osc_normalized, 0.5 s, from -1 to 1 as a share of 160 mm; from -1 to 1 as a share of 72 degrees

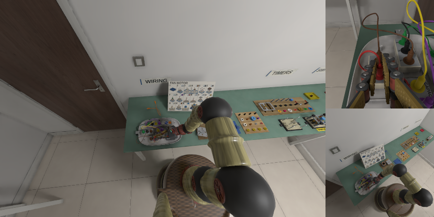R 346 234 64, -5 87 -49, 100 7 1, 10. Base. Camera 42 187 934, 56 -2 -83, -3 -100 0

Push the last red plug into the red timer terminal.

[0.002, -0.003, -0.020, 0.002, -0.001, -0.004, 0.69, 0.000, 0.000, 0.000]
